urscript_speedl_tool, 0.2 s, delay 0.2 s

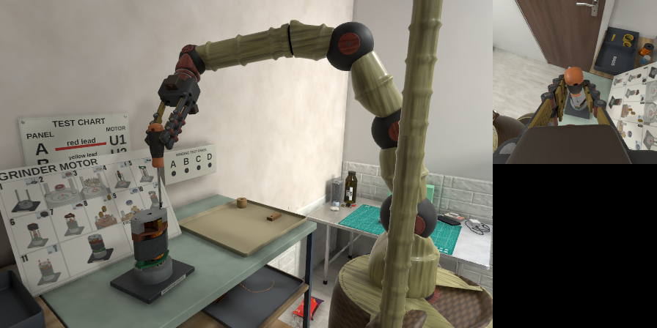R -203 97 707, -19 69 -70, -96 2 29, 33. Camera 440, 0 22 97, 100 0 0

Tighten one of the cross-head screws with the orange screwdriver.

speedl(in_tool([-0.001, -0.012, 0.002, -0.53, 0.01, 0.49]), a=5)
rq_move(215)
